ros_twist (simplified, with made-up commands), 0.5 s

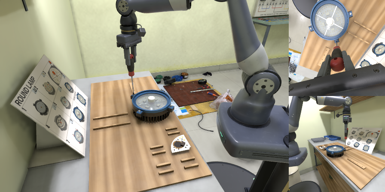R 573 -69 244, 0 1 -100, 42 91 1, 31. Camera 384 696 545, 15 -84 -52, -99 -16 -2

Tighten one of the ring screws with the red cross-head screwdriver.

twist: {linear: {x: -0.002, y: 0.000, z: -0.004}, angular: {x: 0.00, y: 0.00, z: -0.57}}
gripper: {position: 0.022}
